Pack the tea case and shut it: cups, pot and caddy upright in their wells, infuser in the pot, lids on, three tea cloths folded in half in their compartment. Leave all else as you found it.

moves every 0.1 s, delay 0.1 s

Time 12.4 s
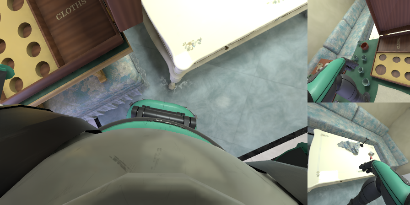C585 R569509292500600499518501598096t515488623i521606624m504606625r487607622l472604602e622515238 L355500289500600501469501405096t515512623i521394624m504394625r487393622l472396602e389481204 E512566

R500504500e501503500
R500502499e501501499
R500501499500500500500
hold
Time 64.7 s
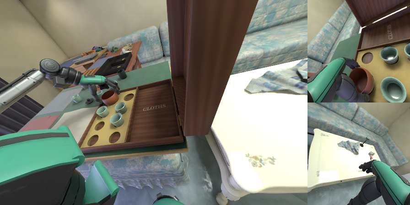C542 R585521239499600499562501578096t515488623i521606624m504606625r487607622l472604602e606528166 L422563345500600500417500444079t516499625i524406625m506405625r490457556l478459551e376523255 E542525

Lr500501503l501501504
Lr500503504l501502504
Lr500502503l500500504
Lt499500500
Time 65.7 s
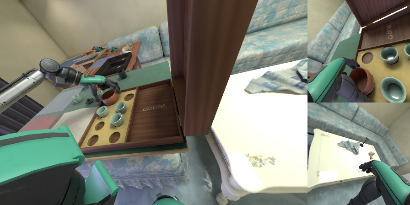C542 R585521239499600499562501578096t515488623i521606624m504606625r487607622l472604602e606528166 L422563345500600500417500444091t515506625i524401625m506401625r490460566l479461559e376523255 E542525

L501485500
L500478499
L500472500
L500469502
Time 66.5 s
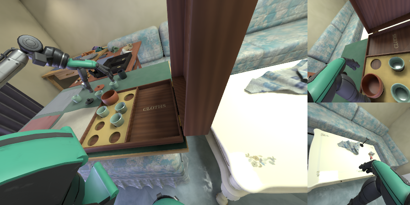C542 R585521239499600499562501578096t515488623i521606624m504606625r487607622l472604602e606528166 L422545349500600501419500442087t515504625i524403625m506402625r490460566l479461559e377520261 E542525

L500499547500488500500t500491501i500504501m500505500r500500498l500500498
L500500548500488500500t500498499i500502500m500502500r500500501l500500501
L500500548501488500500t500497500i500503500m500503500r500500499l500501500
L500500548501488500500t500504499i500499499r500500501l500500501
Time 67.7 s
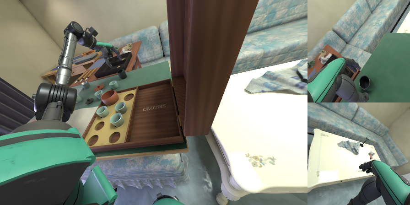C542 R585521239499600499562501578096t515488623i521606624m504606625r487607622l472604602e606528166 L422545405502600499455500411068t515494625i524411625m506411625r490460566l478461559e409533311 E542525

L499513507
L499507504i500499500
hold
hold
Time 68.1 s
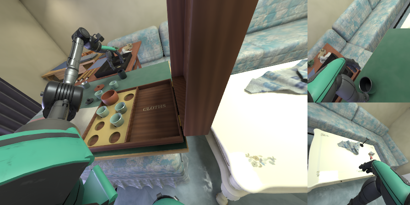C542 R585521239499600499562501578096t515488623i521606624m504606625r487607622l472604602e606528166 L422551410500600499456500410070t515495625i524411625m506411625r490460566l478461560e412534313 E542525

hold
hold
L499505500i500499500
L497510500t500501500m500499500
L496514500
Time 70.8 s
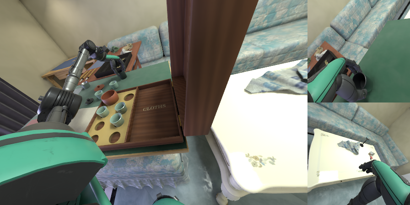C542 R585521239499600499562501578096t515488623i521606624m504606625r487607622l472604602e606528166 L421564411500600500456500410044t515484624i524426625m506424625r490460562l479461556e407537310 E542525

Li499509498r500500497l500500498
hold
Lr500499497l500499498
hold
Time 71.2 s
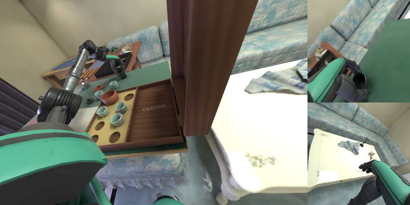C542 R585521239499600499562501578096t515488623i521606624m504606625r487607622l472604602e606528166 L421563411500600500456500410044t515484624i524427626m506424625r490460559l479461553e407537310 E542525

hold
L500493500
L500486500r499499499l500499499
L500478500
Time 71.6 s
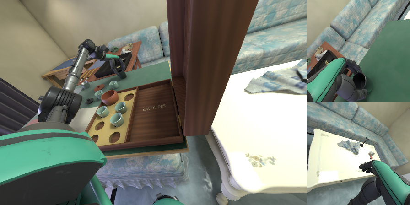C542 R585521239499600499562501578096t515488623i521606624m504606625r487607622l472604602e606528166 L421562411500600500456500410044t515484624i524426625m506424625r490459557l479460552e407537310 E542525

L500472499
L501468496t500482497r500498499
L504469490
L508476478501503500500e479495487
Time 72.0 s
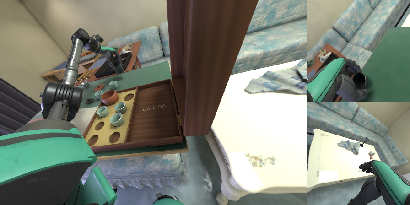C542 R585521239499600499562501578096t515488623i521606624m504606625r487607622l472604602e606528166 L421550410500600500456500410044t515484624i524427625m506424625r490458556l478459551e411534312 E542525

L512485465500507500500e463492474
L515493457500509500500
L517497455500509499500
L518500454499509499500
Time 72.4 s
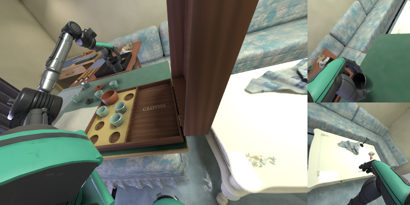C542 R585521239499600499562501578096t515488623i521606624m504606625r487607622l472604602e606528166 L426544397499600501449501414044t515484624i524427625m506424625r490457556l478459551e398530302 E542525

L518500454499509499500
L517500454499509499500
L517500454499509499500
L517500455499509499500
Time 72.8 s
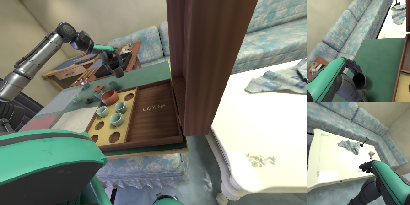C542 R585521239499600499562501578096t515488623i521606624m504606625r487607622l472604602e606528166 L434544376500600501437501422044t515484624i524427625m506424625r490457556l478459551e386520286 E542525

L517500455499509499500
L517500455499509500500
L516501456499508500500
L515505460499508500500
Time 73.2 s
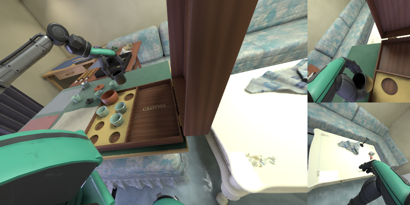C542 R585521239499600499562501578096t515488623i521606624m504606625r487607622l472604602e606528166 L442545357499600501428500431044t515484624i524427625m506424625r490457556l478459551e381516273 E542525

L512511467499507499500
L508518480
L503523491t502482497
L501521498
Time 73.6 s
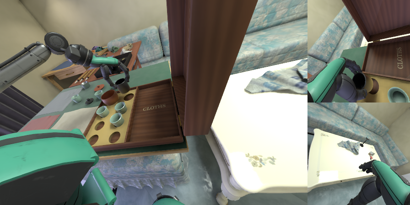C542 R585521239499600499562501578096t515488623i521606624m504606625r487607622l472604602e606528166 L446551345500600500423500436044t515484624i524427625m506424625r490457556l478459551e379515265 E542525

L500515500
L500507499
L500502499
hold
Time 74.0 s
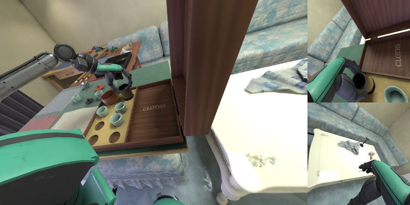C542 R585521239499600499562501578096t515488623i521606624m504606625r487607622l472604602e606528166 L446556345500600500423500436044t515484624i524427625m506424625r490457556l478459551e378515263 E542525

hold
L499503500
L499507500
L499508500
L499507500
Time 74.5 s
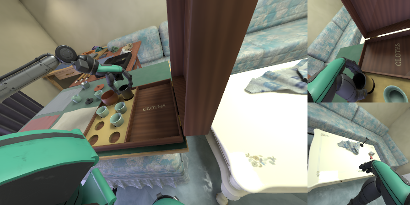C542 R585521239499600499562501578096t515488623i521606624m504606625r487607622l472604602e606528166 L446558345500600500423500436044t515484624i524427625m506424625r490457556l478459551e378515263 E542525

L500505500
L500504500
L500505500
L500505500
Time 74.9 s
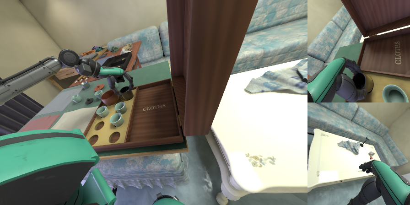C542 R585521239499600499562501578096t515488623i521606624m504606625r487607622l472604602e606528166 L446560345500600500423500436044t515484624i524427625m506424625r490457556l478459551e378515263 E542525

hold
hold
hold
L500501500500501500500t500491499i499504499m500505499
Lt500499500i500500501m500500501
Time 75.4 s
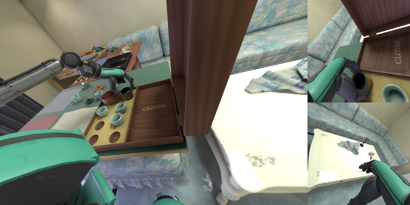C542 R585521239499600499562501578096t515488623i521606624m504606625r487607622l472604602e606528166 L446562345500600500423500436044t516485624i524427625m506425625r490457556l478459551e378515263 E542525

Lt500501500i500499500m500499500
Lt500501500i500498500m500498500
Lt500502500m500498500
Lt500502500i500497500m500497500
Lt500508500i500490500m500492500r500502504l500500502
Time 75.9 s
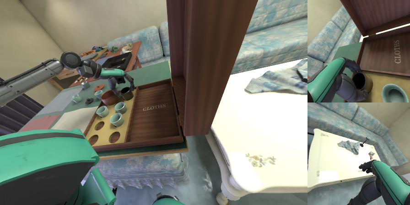C542 R585521239499600499562501578096t515488623i521606624m504606625r487607622l472604602e606528166 L446562345500600500423500437048t516487625i524424626m506423626r490457556l478459551e378515263 E542525

Lt500506500i500490500m500492500r500501504l500501503
Lt500504500r500502507l501502506
hold
Lr500500504l500500503
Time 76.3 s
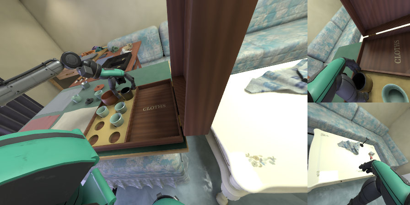C542 R585521239499600499562501578096t515488623i521606624m504606625r487607622l472604602e606528166 L446562345500600500423500437063t515493625i524415626m506415626r490458559l478459553e378515263 E542525

Lr500500502l500500502
Lr500500502l500500502
hold
Lr500500502
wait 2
L500493499500499500500
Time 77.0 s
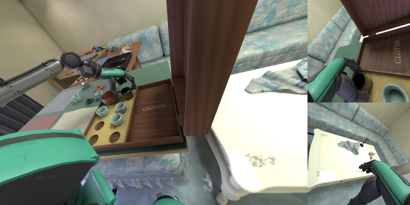C542 R585521239499600499562501578096t515488623i521606624m504606625r487607622l472604602e606528166 L446562345500600500423500437065t515493625i524414626m506414626r490459566l478461559e378515263 E542525

L500485499
L500478500
L499473501
L497470503500499500500
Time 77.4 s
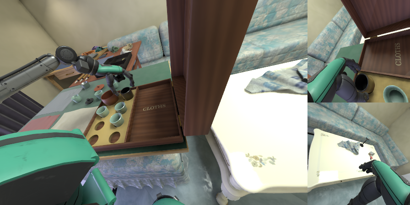C542 R585521239499600499562501578096t515488623i521606624m504606625r487607622l472604602e606528166 L446556345500600500423500436065t515493625i524414626m506414626r490459566l478461559e378515263 E542525

L493470508i500499500m500499500
L484479519500496500500
L475490530500493500500t500501500i500498500m500498500
L470497535500491500500i500499500
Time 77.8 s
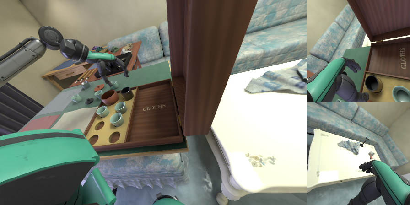C542 R585521239499600499562501578096t515488623i521606624m504606625r487607622l472604602e606528166 L442545349500600500425501434065t515493625i524413626m506413626r490459566l478461559e379515266 E542525

L469500536500492500500i500499500
L469501536500492501500t500501500i500499500
L470501536500492501500t500502500m500499500
L471502534500492501500i500499500
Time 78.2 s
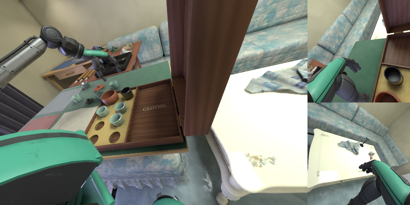C542 R585521239499600499562501578096t515488623i521606624m504606625r487607622l472604602e606528166 L431544362501600500432500426067t515494625i524412626m506412626r490459566l478461559e381515273 E542525

L473503532501493500500
L478508526501495500500
L484513519
L490513513
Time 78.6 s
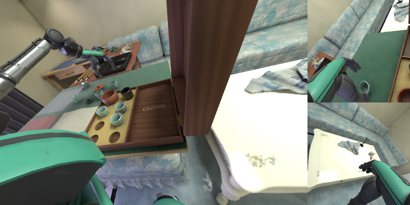C542 R585521239499600499562501578096t515488623i521606624m504606625r487607622l472604602e606528166 L418546378501600500441500419069t515496625i524411626m506411626r490459566l478461559e384518281 E542525

L493510509
L497506504
hold
hold
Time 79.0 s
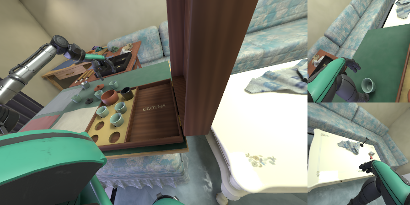C542 R585521239499600499562501578096t515488623i521606624m504606625r487607622l472604602e606528166 L415551382500600500441500419069t515496625i524411626m506411626r490459566l478461559e385519284 E542525

hold
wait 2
L500500500
R499497499
R499494499e499495499 L500501500e499497500
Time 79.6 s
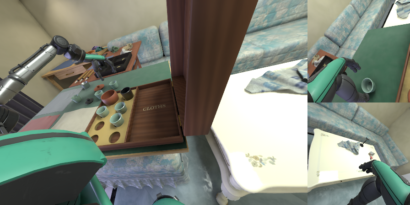C542 R585521239499600499562501578096t515488623i521606624m504606625r487607622l472604602e606528166 L415551382500600500441500419069t515496625i524411626m506411626r490459566l478461559e385519283 E542525

R499491499e498492498 Le498494500
R499489499501500499500e497489496 Le497490499
R500488499e496488496 Le498488499
R500487500e496486495 Le497487499
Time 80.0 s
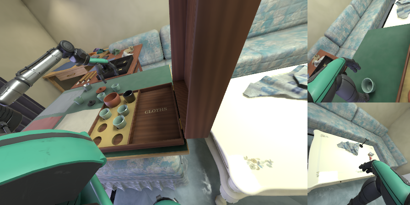C541 R586522240500600500563500578096t515488623i521606624m504606625r487607622l472604602e607530167 L417556385500600500441500419069t515496625i524411626m506411626r490459566l478461559e386522286 E542525

R500485500e495483495 Le497485499
R499483500e495480494 Le497483499
R500482499e495480494 L499502499e497483499
R500480499e495479494 Le497482500
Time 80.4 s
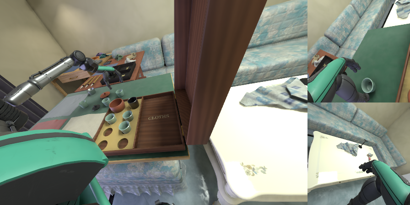C539 R589525243500600500564500577096t515488623i521606624m504606625r487607622l472604602e607533168 L422566389500600500440500420069t515496625i524411626m506411626r490459566l478461559e388526290 E542525

R500479500e494478494 Le497481500
R500479500e494476493 Le498480500
R500479500e494477495 Le499481501
R500479500e495478496 L500501499e499482501
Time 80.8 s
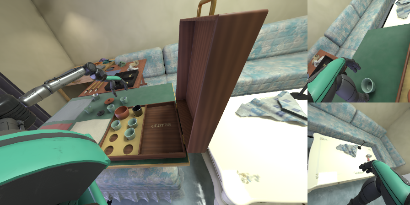C537 R593528246500600500564500576096t515488623i521606624m504606625r487607622l472604602e608535169 L427579395500600500439500420069t515496625i524411626m506411626r490459566l478461559e392530296 E542525

R500477500e495477497 Le499483501
R500479500e495478496 Le500484501
R500481500e495479496 Le500484502
R501482500e495480495 Le501484502
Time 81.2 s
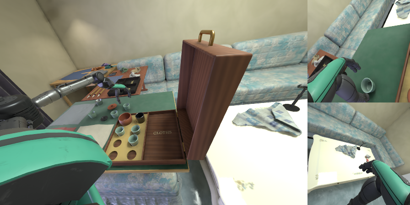C535 R597530250500600500565500576096t515488623i521606624m504606625r487607622l472604602e609537171 L432591400500600500439500421070t515496625i524411626m506411626r490459566l478461559e395534301 E542525

R501481500e495479496 Le501484502
R500482500e495480496 L500500499e501485502
R500482500e495479495 Le502484502
R500483500e495478494 L500499500e503483503
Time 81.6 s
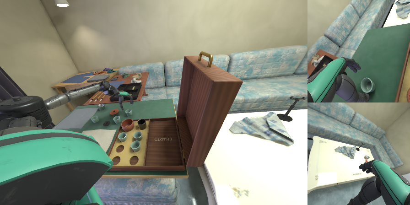C533 R601533254500600500565500576096t515488623i521606624m504606625r487607622l472604602e610539173 L436601404500600500438500421070t515496625i524411626m506411626r490459566l478461559e399539307 E542525

R500484500e495480495 Le503485503
R501486500e496481495 L500499500e503486502
R501488501e496484496 Le503488502
R500489500500500500500e497488498 Le502491502
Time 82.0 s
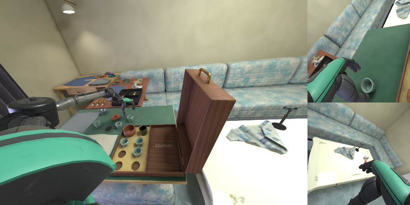C532 R604537257500600500566500575096t515488623i521606624m504606625r487607622l472604602e611540173 L439610407500600500438500421070t515496625i524411626m506411626r490459566l478461559e404541311 E542525

R500491500e498490501
R501493500e499494499 L500499500
Re499496500
R500498500
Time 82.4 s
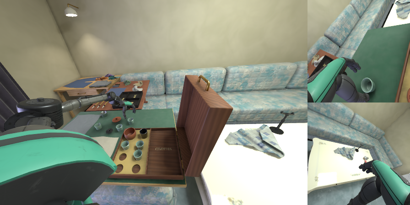C531 R605538258500600500566500575096t515488623i521606624m504606625r487607622l472604602e611541174 L441616409500600500438500421070t515496625i524411626m506411626r490459566l478461559e406543314 E542525

R500499500500500500500
R500499500
hold
hold
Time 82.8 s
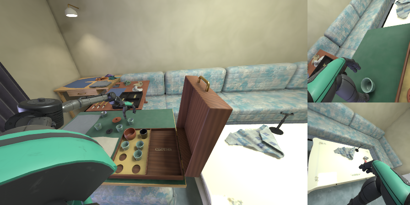C531 R606539259500600500566500575096t515488623i521606624m504606625r487607622l472604602e611541175 L441616409500600500438500421070t515496625i524411626m506411626r490459566l478461559e406544314 E542525

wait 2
L502499500 B499501500
L504499500 B497502500
L505499501 B496503500
L505499501 B495503500
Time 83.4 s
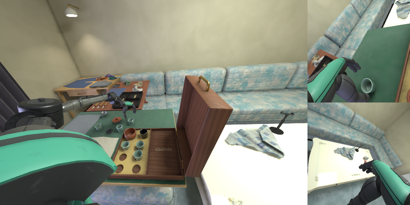C531 R606539259500600500566500575096t515488623i521606624m504606625r487607622l472604602e611541175 L442616409500600500438500421070t515496625i524411626m506411626r490459566l478461559e406544314 E542525

L507499502 B494504500
L509499502 B492505500
L510499502 B491506500
L510500502 B491507500
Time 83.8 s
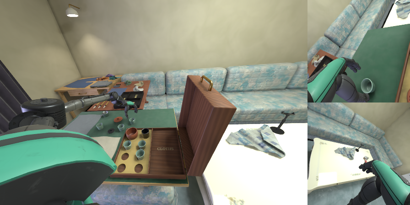C531 R606539259500600500566500575096t515488623i521606624m504606625r487607622l472604602e611541175 L445616410500600500438500421070t515496625i524411626m506411626r490459566l478461559e408544315 E542525

L512500502 B490507500
L513500503 B489507500
L514499503 B488508500
L514498503 B488509500
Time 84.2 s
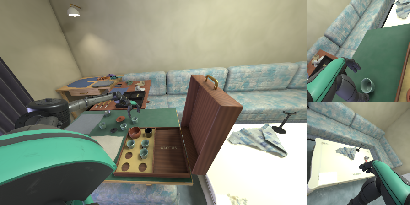C531 R606539259500600500566500575096t515488623i521606624m504606625r487607622l472604602e611541174 L451616411500600500438500422070t515496625i524411626m506411626r490459566l478461559e410546317 E542525

L515499504 B487509500
R499499500 L516500504 B487509500
L516500504 B486509501
L517499504 B486509501
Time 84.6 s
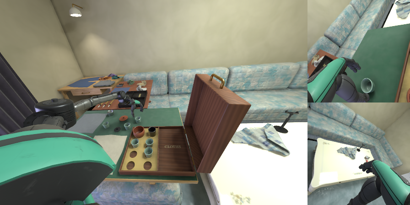C531 R606538259500600500566500575096t515488623i521606624m504606625r487607622l472604602e611541175 L457616413500600500438500421070t515496625i524411626m506411626r490459566l478461559e413547319 E542525

L516499503 B486510500
L516499503 B486510499
L516500504 B486509500
L516500504 B486509500
